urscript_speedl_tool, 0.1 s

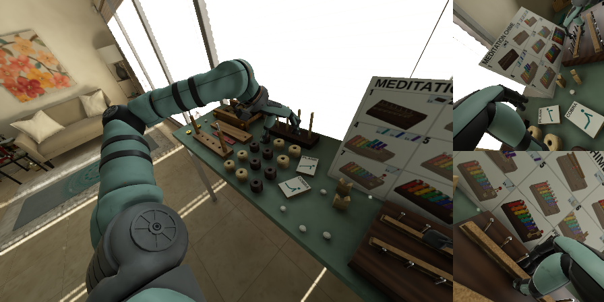R 342 412 93, 0 100 0, 80 0 60, 19, tips 13 24 105, 18 55 105, 3 55 106. L 91 284 367, 0 100 -1, -100 0 -7, 81, tips 13 10 103, 17 -89 104, 3 -81 105. Base. Head 52 30. Camera 1246, -14 63 76, 98 22 0

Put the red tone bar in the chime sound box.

speedl(in_tool([0.000, 0.000, 0.000, 0.00, 0.00, 0.00]), a=5) # right
rq_move(196) # right
set_thumb([0.000, 0.000, 0.000]) # right
set_index([0.000, 0.000, 0.000]) # right
set_middle([0.000, 0.000, 0.000]) # right
speedl(in_tool([0.000, 0.000, 0.000, 0.00, 0.00, 0.00]), a=5) # left
rq_move(62) # left
set_thumb([0.000, 0.000, 0.000]) # left
set_index([0.000, 0.000, 0.000]) # left
set_middle([0.000, 0.049, -0.143]) # left
set_base([0.000, 0.000, 0.00])
set_head([0.00, 0.00])
